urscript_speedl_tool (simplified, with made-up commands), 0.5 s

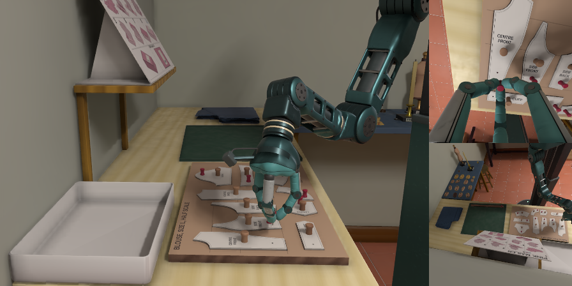R 120 373 819, 0 100 1, 39 -1 92, 6, tips 0 -11 151, 10 6 151, -9 5 151. Base. Camera 455, 0 27 96, 100 0 0

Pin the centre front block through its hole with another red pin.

speedl(in_tool([-0.004, -0.011, 0.016, 0.00, 0.01, -0.02]), a=5)
rq_move(255)
set_thumb([0.000, 0.000, 0.000])
set_index([0.000, 0.000, 0.000])
set_middle([0.000, 0.000, 0.000])
set_base([0.000, 0.000, 0.000])
